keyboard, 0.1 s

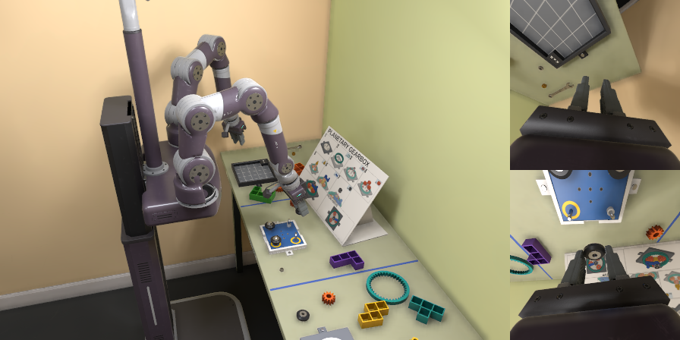R 146 918 1223, 33 93 14, -40 0 92, 38. L -93 919 1753, 19 93 31, -85 0 52, 24. Base. Camera 1040, -1 52 85, 100 2 0

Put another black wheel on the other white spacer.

R> x2 B -8 13 0.0
